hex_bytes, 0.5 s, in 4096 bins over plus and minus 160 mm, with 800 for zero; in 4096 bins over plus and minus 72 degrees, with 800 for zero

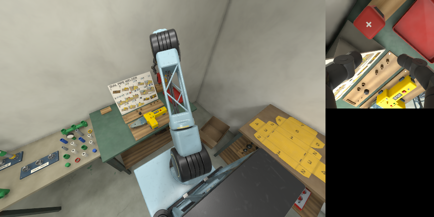R -34 623 959, -4 100 2, 93 4 -36, 56, tips 0 -41 176, 30 123 158, 0 39 178, -30 124 157. Base. Camera 875, 0 77 63, 100 0 0

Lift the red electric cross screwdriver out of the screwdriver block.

9E273B79F80D823B3AA09800800800800800800800800800800800800800800800
